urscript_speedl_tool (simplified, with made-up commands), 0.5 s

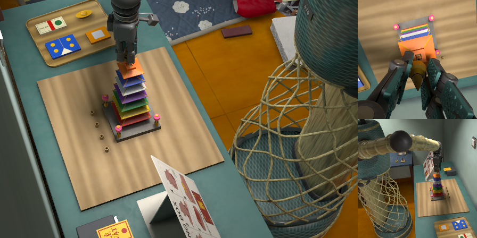R -72 1133 968, 0 100 -1, -13 -1 -99, 23. Camera 1478, 6 83 55, 100 -7 0

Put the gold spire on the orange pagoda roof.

speedl(in_tool([0.014, -0.002, 0.042, 0.00, 0.00, 0.00]), a=5)
rq_move(213)
